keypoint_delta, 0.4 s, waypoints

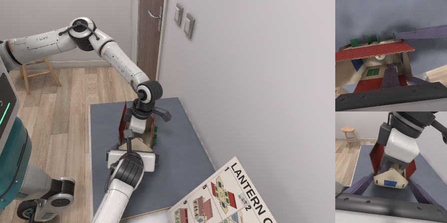R -37 598 449, 0 64 77, 100 0 0, 121. L -73 618 490, -26 96 0, -1 0 -100, 0. Camera 679, 9 67 74, 99 -13 0

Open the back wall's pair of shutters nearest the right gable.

R500503500505502498494502499 L504483543512503499512503499
